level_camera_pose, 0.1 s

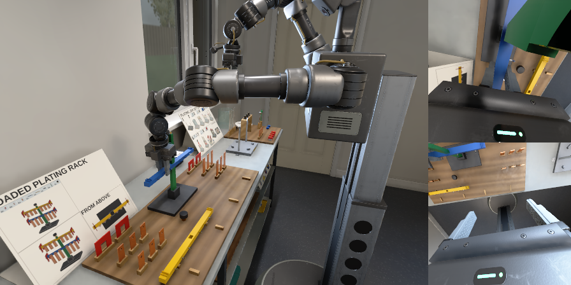R 72 145 1101, 0 100 0, 30 0 95, 110. L -196 469 900, 5 99 12, 93 0 -37, 22. Base. Camera 654, 0 36 93, 100 -1 0
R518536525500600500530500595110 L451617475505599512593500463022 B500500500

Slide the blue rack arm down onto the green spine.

L451617475505599512593500463034
